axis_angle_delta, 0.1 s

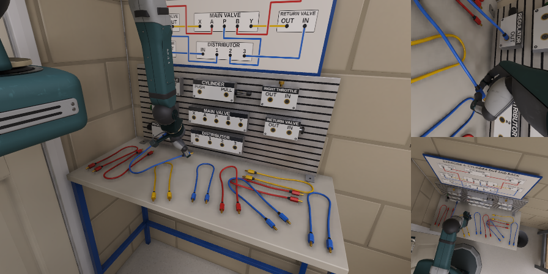R 584 15 54, 23 -47 -85, 69 69 -20, 1, tips 17 35 105, 18 57 108, 7 45 62. Camera -61 -391 466, 82 42 -39, 47 -88 2

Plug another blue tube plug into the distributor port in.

position: 0.5 0.3 0.3; rotation: -0.52 0.36 0.78 9.0; gripper: 0.0; thumb: 0.2 0.8 -0.3; index: 0.2 -1.0 -0.6; middle: 0.0 0.0 0.0
